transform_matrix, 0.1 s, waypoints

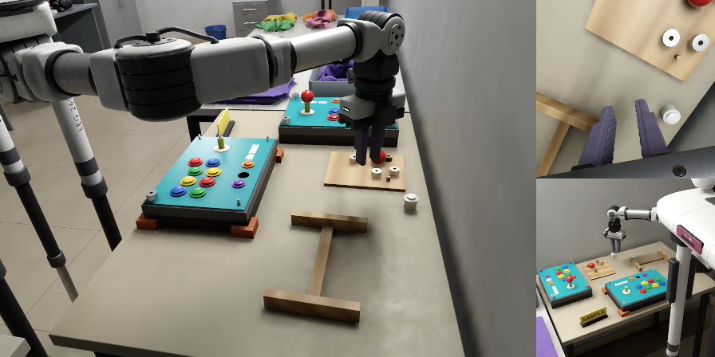R 808 183 106, -1 -1 -100, 69 73 -2, 22. Base. Camera 881 -501 480, -32 79 -52, 94 34 -7
matrix: -0.725 0.688 -0.011 0.808 0.688 0.725 -0.011 0.183 0.001 -0.016 -1.000 0.106; gripper: 0.022
base: 0.000 0.000 0.000

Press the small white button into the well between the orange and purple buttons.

matrix: -0.824 0.566 -0.010 0.823 0.566 0.824 -0.012 0.183 0.001 -0.016 -1.000 0.102
